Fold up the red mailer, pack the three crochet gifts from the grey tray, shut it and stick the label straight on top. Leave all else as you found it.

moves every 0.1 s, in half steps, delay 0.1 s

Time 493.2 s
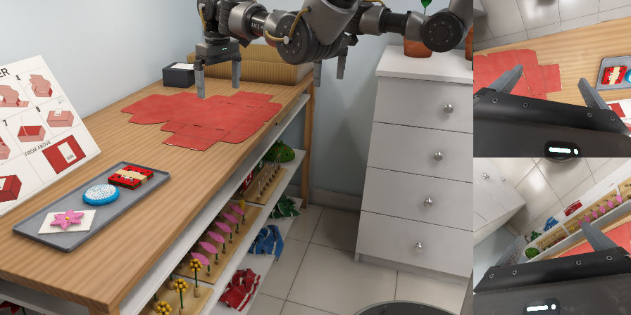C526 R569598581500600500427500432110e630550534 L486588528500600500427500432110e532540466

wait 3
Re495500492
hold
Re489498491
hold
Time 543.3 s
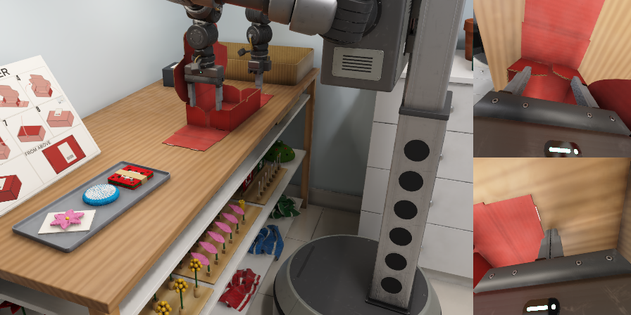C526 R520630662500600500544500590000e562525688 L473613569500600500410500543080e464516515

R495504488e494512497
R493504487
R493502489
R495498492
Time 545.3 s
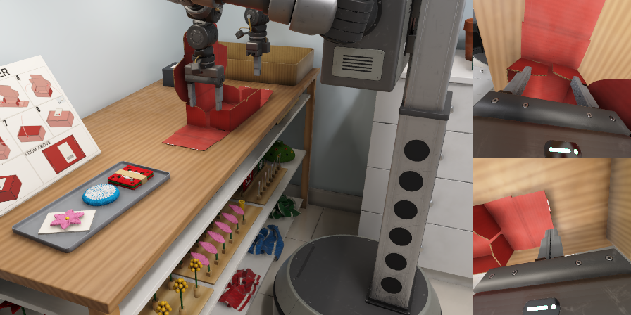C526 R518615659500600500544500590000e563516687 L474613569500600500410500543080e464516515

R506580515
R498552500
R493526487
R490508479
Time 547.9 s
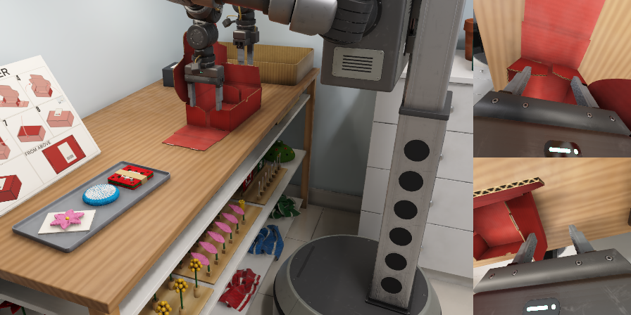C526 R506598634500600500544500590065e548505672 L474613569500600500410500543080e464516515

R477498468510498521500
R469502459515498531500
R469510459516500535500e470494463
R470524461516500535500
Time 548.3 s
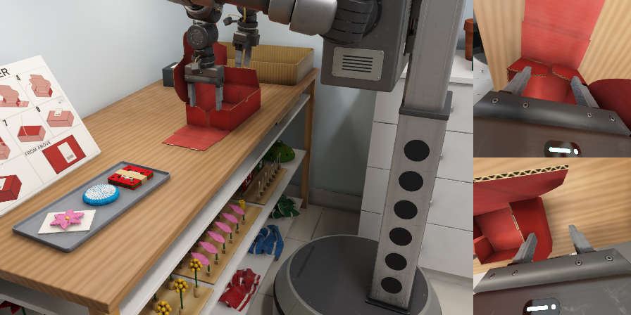C526 R502598628484598508543499590064e545505668 L474613569500600500410500543080e464516515

R470536465516500533500
R473546471513498529500
R478552480508498521500
R485554494
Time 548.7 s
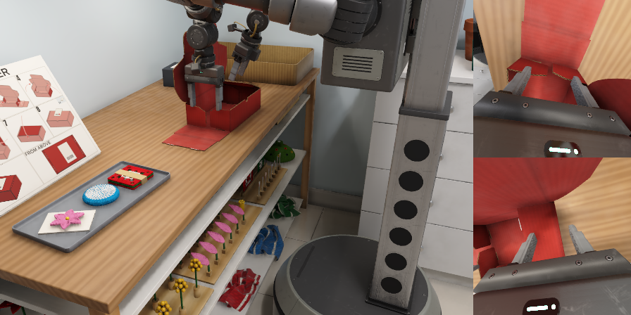C526 R496605622463591518543500590064e536508659 L474613569500600501410500543080e464516515

R490554503502500504500
R493552511
R498550514
R500548520
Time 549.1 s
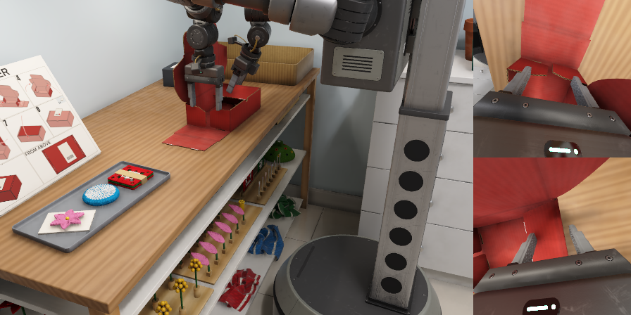C526 R495616622460590519543500590065e533517657 L474613569500600500410500543080e464516515

R502546522
R502540516
R501532510500500498460e500518504
R500522504500500498460e498508498
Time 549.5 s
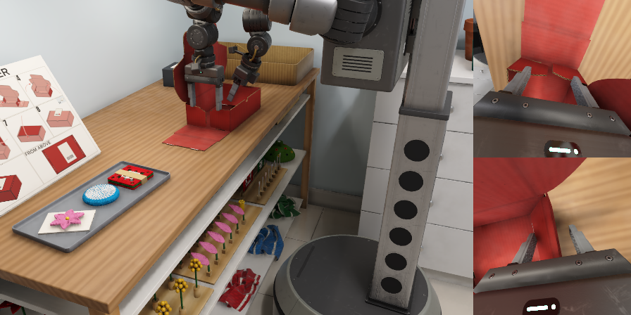C526 R495624625460590519543500590065e534525661 L474613569500600500410500543080e464516515

R500514502500500500460e498506498
R500506500500500500460e498506498
R500502502500500500460e500500500
R501500506502500498467
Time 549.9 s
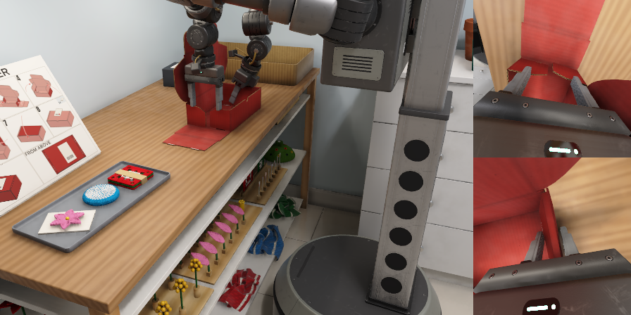C526 R495626625460590518543501590028e533527660 L474613570500600501410500543080e464516515

hold
hold
hold
L502514498
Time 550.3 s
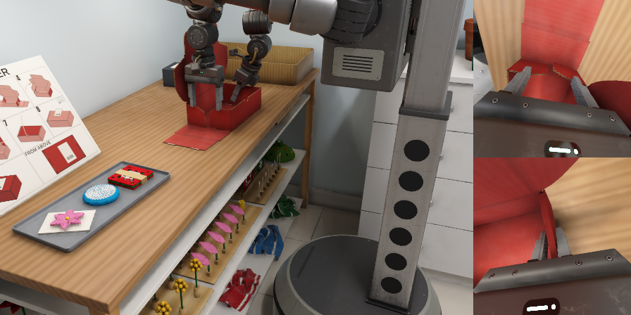C526 R496626626460590518543501590015e534526661 L474613569500600500410500543080e464516515

hold
hold
hold
R496510498500500500497
R498516500
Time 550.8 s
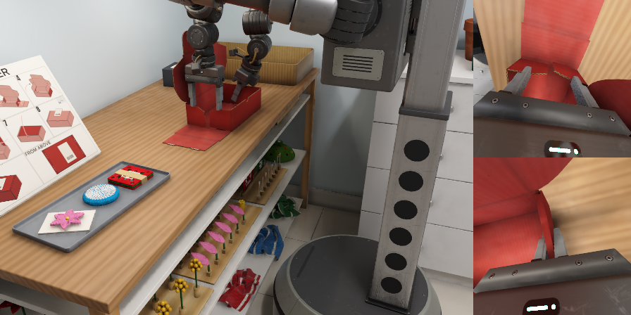C526 R496626627461590519543499590009e534526661 L474613570500600500410500543079e464516516

R498522500
R498526500500500500506
R498530500
R498530502500500500506
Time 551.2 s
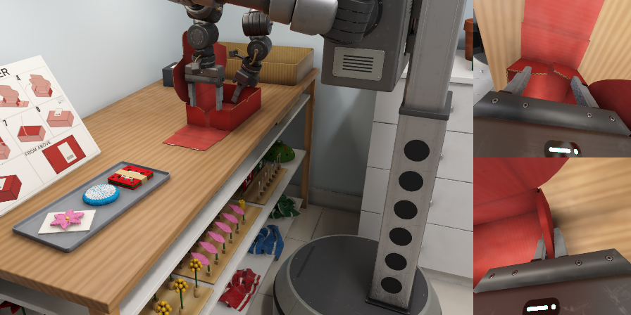C526 R496627626461590519543499590010e534527661 L474613569500600501410500543079e464516516

R496528502
hold
hold
R494520503 L497490488498510500500
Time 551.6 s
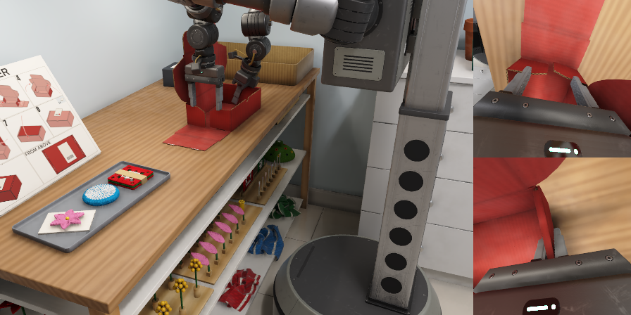C526 R496628626464591518543499590010e534528662 L474613569500600501410500543079e464516516

R494518503 L491468475498524500460
R494516503 L477468454500544500460
L465488435500564500460e493474436
L453504417500582498460e492484420
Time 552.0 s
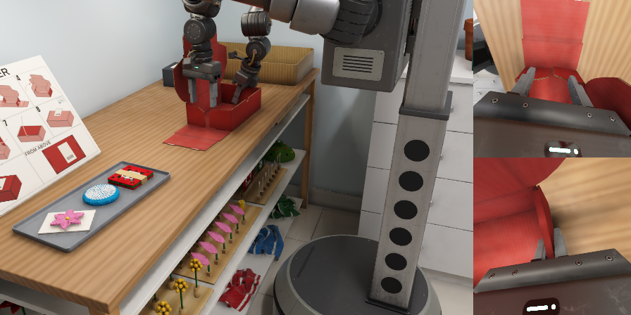C526 R496628626464591518543500590010e534528661 L471608563500600500422500562057e464512510

L448512411500592498460e493490416
L455524414500596500462e496496424
L462536424500598500500e496510440
L467552433500596500500e492536443
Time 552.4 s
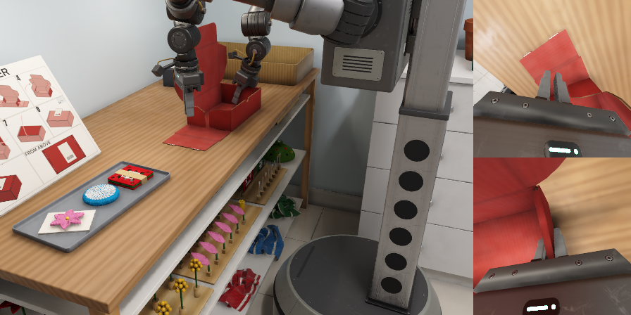C526 R496628626464591518543499590010e534528662 L462611545500600500474500597002e462510494

L469562439500592500500e490554447
L476562446500580500500e493558450
L482550460500564500500e496546460
L490528479500536500500e498530482
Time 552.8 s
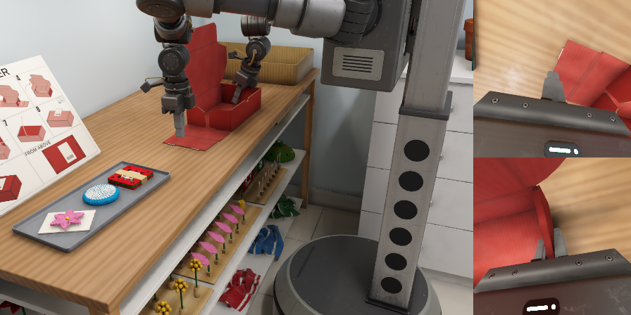C526 R496628626464591518543499590010e534528662 L457623533501600500534500594000e461519483

L493510495498514502500
hold
L500502502500500500500
L498502502
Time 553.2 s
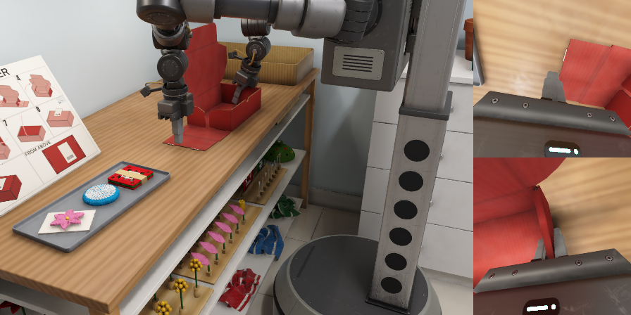C526 R496628626464591518543499590010e534528662 L456625531500600499544501590000e460522481

L498510502
L500526502500496500500
L502532502
L502528502
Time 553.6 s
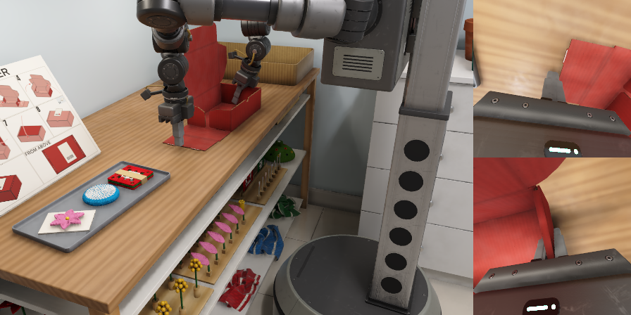C526 R496628626464591518543499590010e534528662 L456628531500600500542500591000e460524481

L503518506
L503512508
L501506512
L503506514
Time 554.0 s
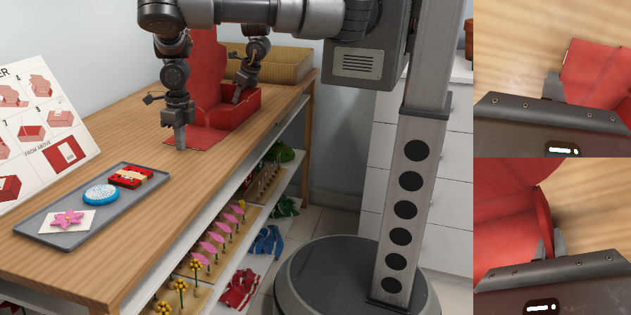C526 R496628626464591518543499590010e534528662 L457631532500600500542500591000e460527482

L504506518
L503504514
L501496510
L501486510
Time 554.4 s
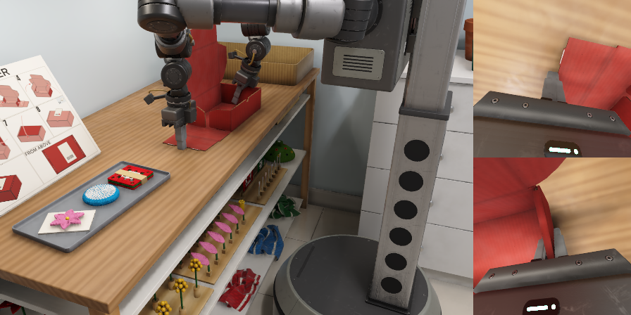C526 R496628626464591518543499590010e534528662 L458631533500600499542501591000e460527484

L501472512
L503458514
L506450517
L506446521e507456505
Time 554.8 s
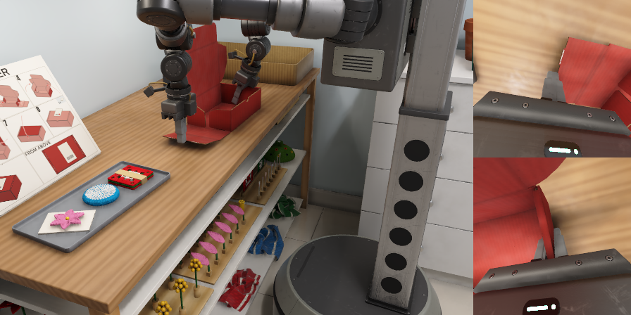C526 R496628626464591518543499590010e534528662 L458624534500600499542501591000e460523483

L509442527e507454511
L512438535
L516438540
L517444542
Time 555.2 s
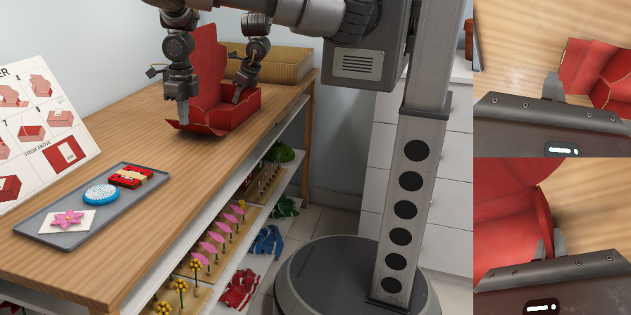C526 R496628626464591518543499590010e534528662 L460612539500600499542501591000e461515485

L509460527
L496480498
L483514470
L472556449
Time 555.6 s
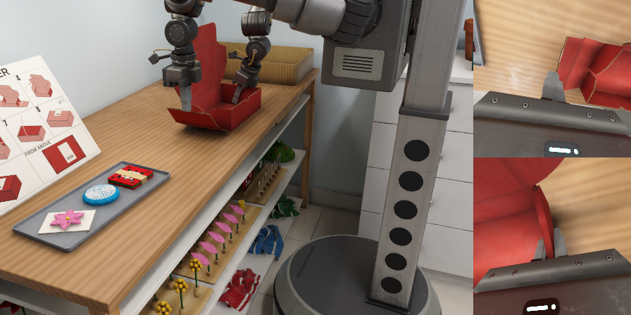C526 R496628626464591517543500590010e534528662 L461605542500600500542500591000e462509488

L472592447
L477606456e489566477
L488594477e491556495
L495568494
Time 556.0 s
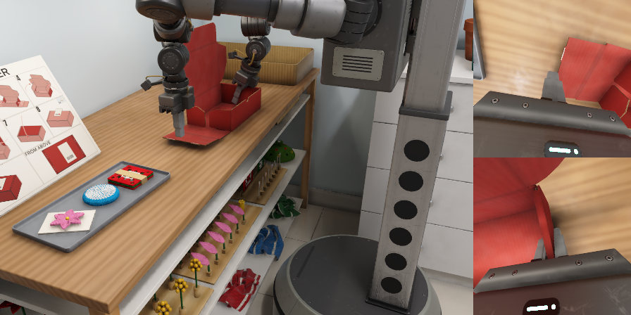C526 R496628626464591518543499590010e534528662 L457623532500600500542500591000e461520481

L503540508
L506518517
L508496521
L506474517
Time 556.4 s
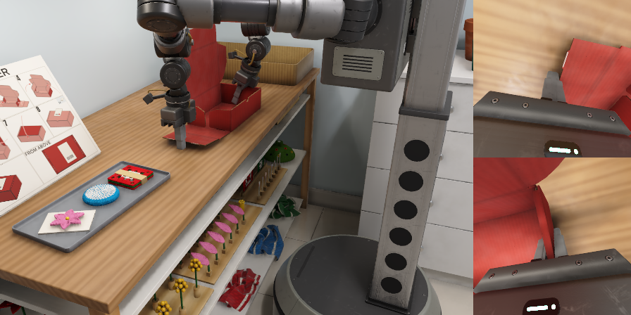C526 R496628626464591518543499590010e534528662 L458630533500600500542500591000e460526483

L506452517
L509440523
L512432533
L514428541
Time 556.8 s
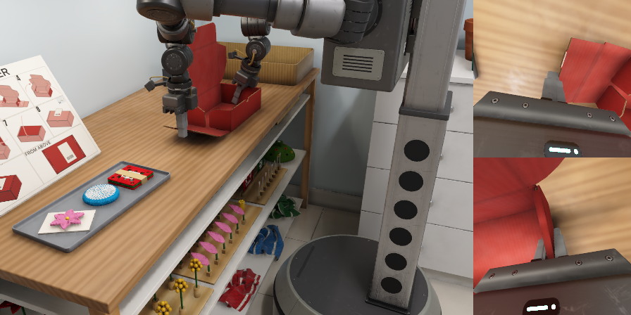C526 R496628626464591518543499590010e534528662 L459620536500600500542500591000e460521484

L517430548
L522432558e511448545
L527440565
R494514503 L530450571
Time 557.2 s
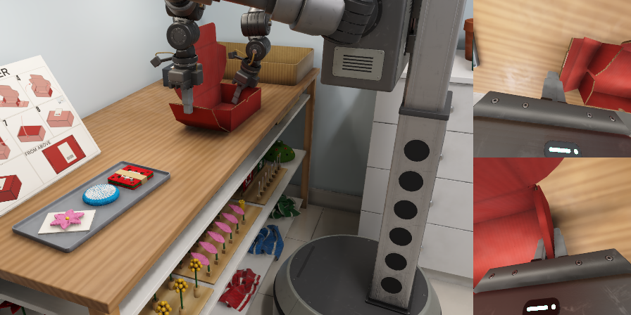C526 R496628626464591518543499590010e534528662 L463606546500600500542500591000e462511490

L527462567
L524474560
L517486542500500500540
L509494523500500500540
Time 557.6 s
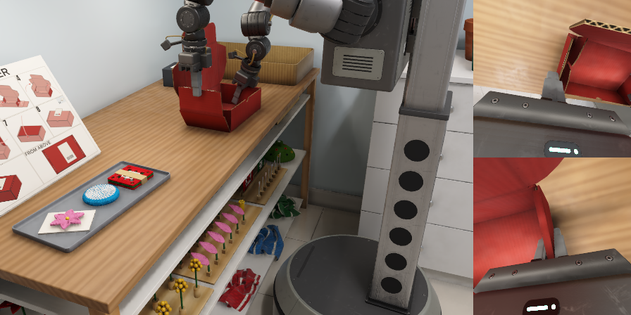C526 R496628626464591518543499590010e534528661 L469599558500600500542500591000e464505501

L501500508500500498540
L498502502500500498540
L496502502500500500540
L496502502500500500530
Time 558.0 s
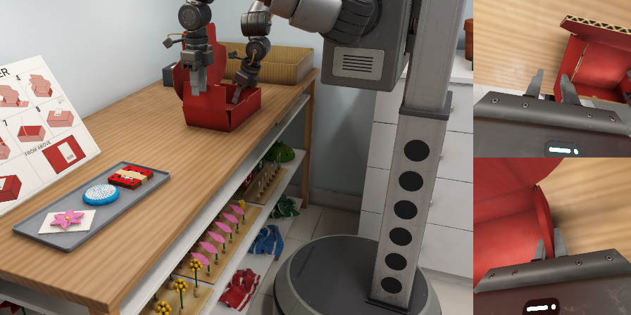C526 R496628626464591518543499590010e534528662 L470598560500600500542500591042e464505504

L498502502
hold
hold
hold
L504500516505500512500
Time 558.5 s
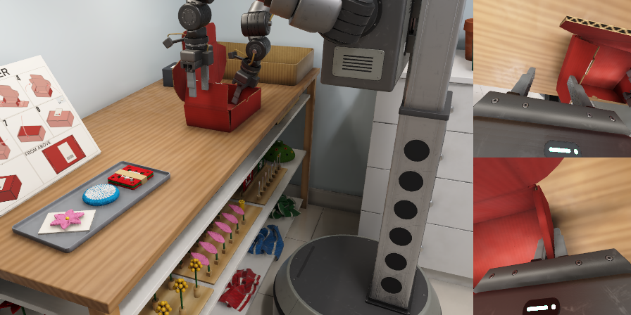C526 R496628626464591518543499590010e534528662 L470598560500600500542500591064e464505504

L509498529510502521500
L513504543513502531500
L511512547516500533500
L509526549516500535500e513506563
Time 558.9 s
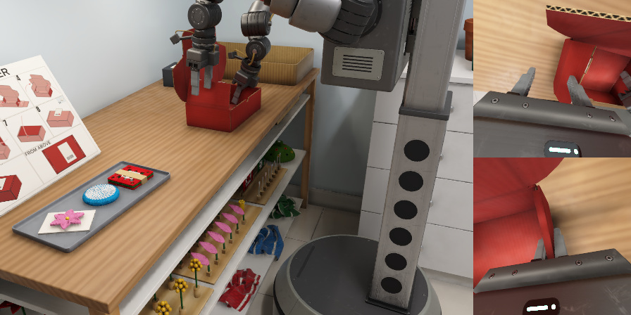C526 R496628626464591518543499590010e534528662 L471598564487599506543500590064e465504507

L507536546516500535500e514516571
L504548540513502529500e511530569
L501554530510502521500
L494556517
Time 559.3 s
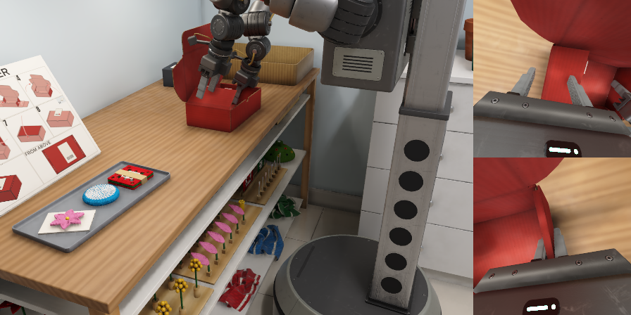C526 R496628626464591518543500590010e534528662 L473604573465592516543500590064e468507521

L491554507
L486552498500500500500
L485552492
L485548488
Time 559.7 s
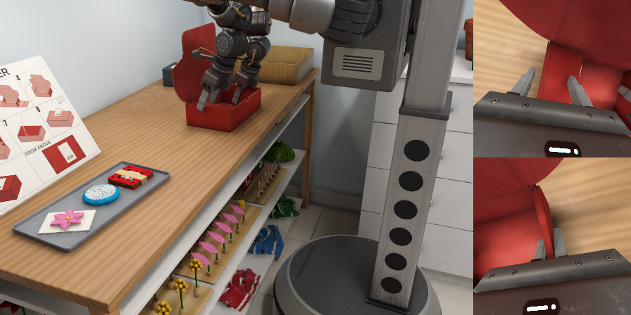C526 R496628626464591518543500590010e534528662 L472615575461590519543500590065e467517525

L485546488
L489542489
L491534493498500500460
L496522496500500500460
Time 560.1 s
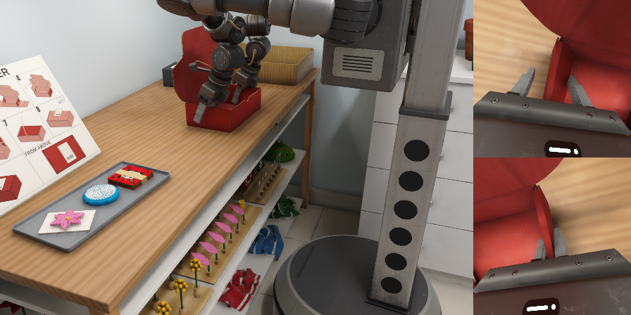C526 R496628626464591518543500590010e534528662 L470623573461590519543500590065e465524523

L498512500500500500460
L498506500498500500460
L493504495496500500465
hold
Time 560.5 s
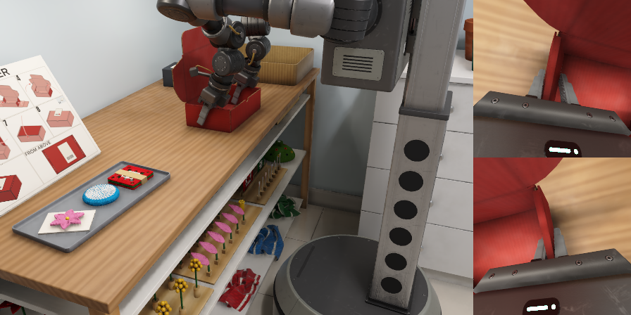C526 R496628626463591517543500591010e534528662 L470626574461590520543499590027e465527523

hold
hold
L496508498
hold
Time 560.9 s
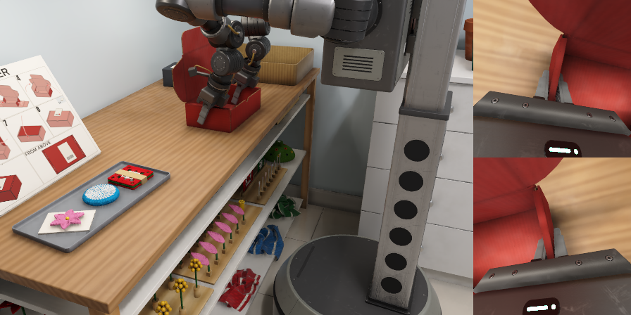C526 R496628626463591517543500590010e534528662 L469625572461590520543499590009e464526521

L498508504500500500500
hold
hold
L498514502500500500506
L498520500
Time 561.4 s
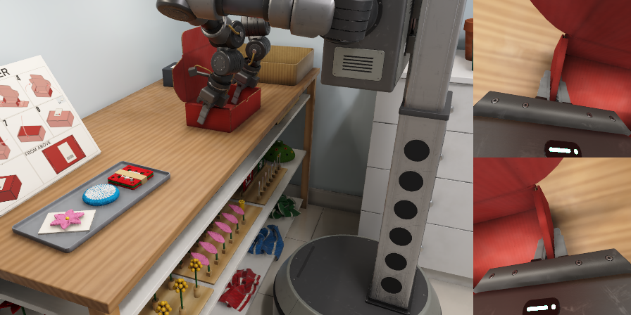C526 R496628626463591517543500590010e534528662 L469625572461590519543500590009e465526522

L498526500
L498530500500500500506
L496528500
L496530500e501520508
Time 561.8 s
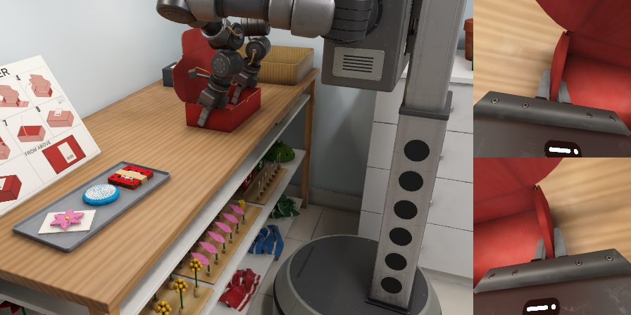C526 R496628626463591517543500590010e534528662 L470627572461590518543500590010e464528522

Le503514508
L494526503
hold
hold
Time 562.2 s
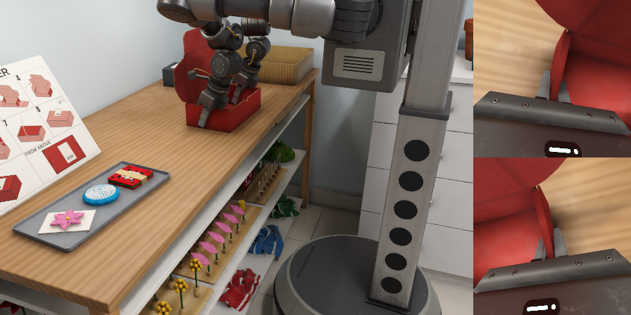C526 R496628626463591517543500590010e534528662 L470628572463591517543500591009e464527522

R497504506505500508521 L492510503503500506521
R497494506 L492496503
R497490506 L492492503
R496492502 L496492502
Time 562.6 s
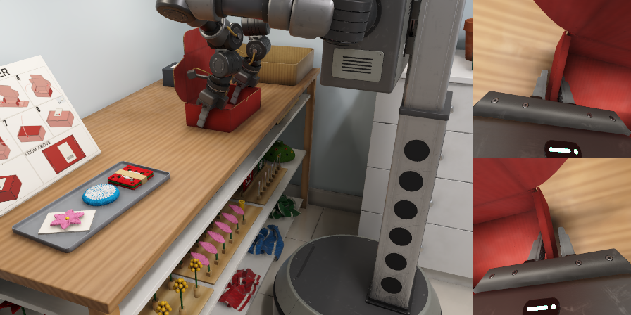C526 R496627627462591518543500590031e534527662 L469627572463591517542500591026e465527522

R498490498 L500492500
R504484498 L502484500
R517456492 L515456492
R533424484 L531424487
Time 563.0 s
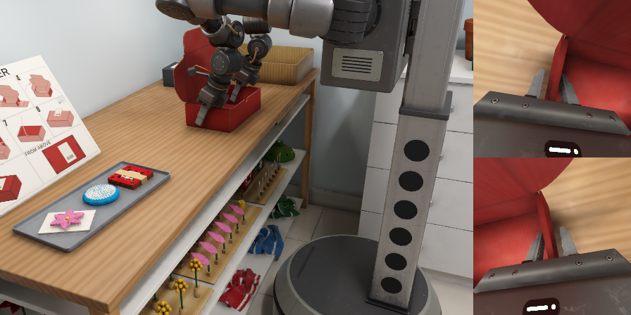C526 R496624626461590519543500590031e534526661 L469625572461590518543500591030e465525522

R546404477500500500500 L546404479
R550406475 L552406476e525410511
R533442484 L534440482
R513478495
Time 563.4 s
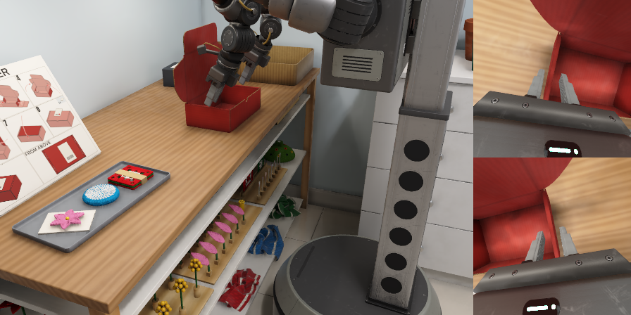C526 R505606622460590519542500591031e535511659 L478606568461590519543500590030e468510523

hold
hold
hold
hold
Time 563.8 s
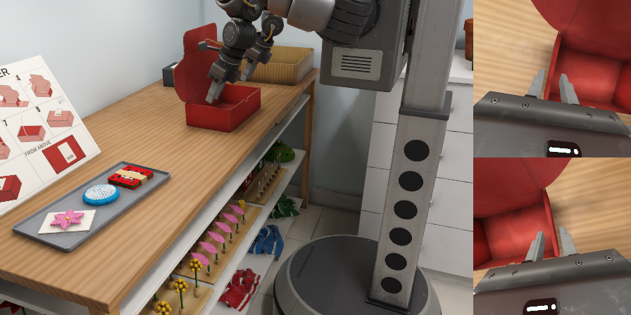C526 R505605622461590519543500590031e536508658 L478606568461590518543500591030e469507523

hold
L502498500
R500500498 L504498500
R502500498
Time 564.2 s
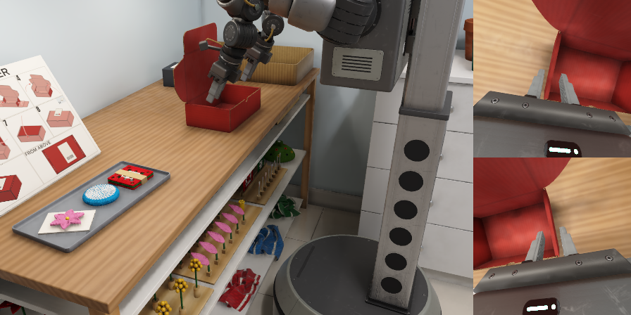C526 R505605622461590519543500590031e536508658 L479605567461590518542500591030e469507524

hold
hold
L500500500
R502500502500500500520 L500500498502498500500
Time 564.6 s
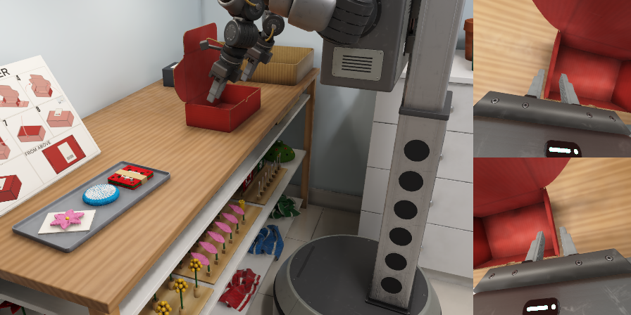C526 R506605622461590519543500590031e536508658 L479605567461590518543500590030e469506524

R514488515504492496500 L499492490505482491500
R527472529505482493500 L498484480508462479500
R541460542507474491500 L497476472511442469500
R547456549509470489500e566458557 L496476466510428465500
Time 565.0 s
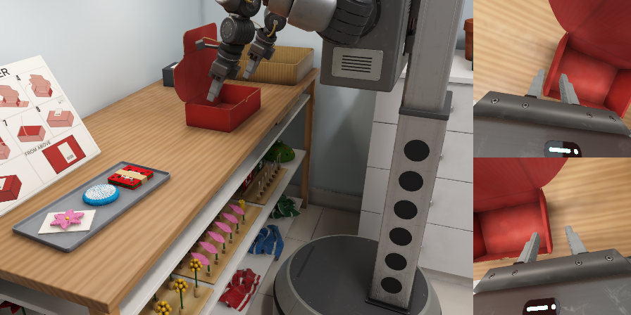C526 R509602626462591518535496594051e539506661 L479603565466593516526493596030e468505520

R544456550511468487500 L492478463510422465500
R535458545510466485500 L485484457507420467540
R524464534508466485500 L474496448505418469540e488504425
R515470527508466485500 L461508440503412474540e488512421
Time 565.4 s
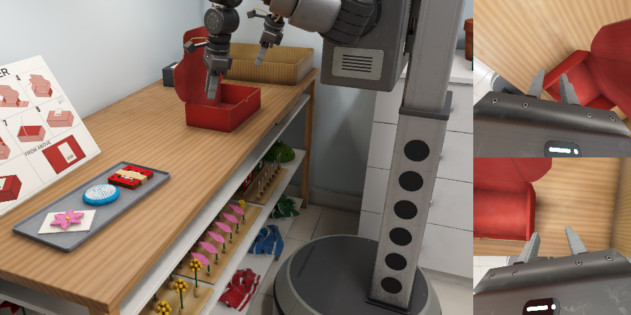C526 R517593635466593516512487598051e552498672 L477599557483598508469487594037e465503505

R511474523508464485500 L446518427499410476540e489522417
R508476519508462483500 L435524416498412478537
R508476519506460483500 L430524409496428484500
R508478515506460483500 L432522407497448490500
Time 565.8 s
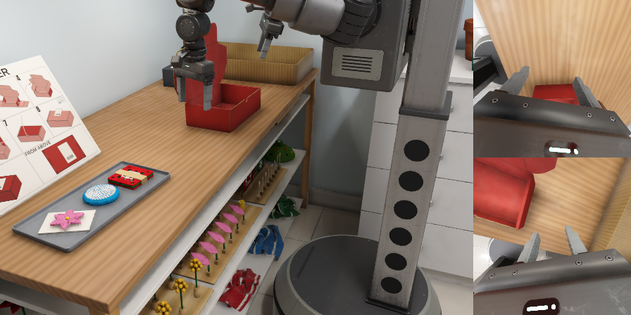C526 R520588640473595513484482597051e562495678 L465603542497600501419497558094e463507488

R507480513504464485500 L436516408497472494500
R507482513503468488500 L438510406
R505486512501474490500 L441508404e518504422
R503490508501480492500 L444506405
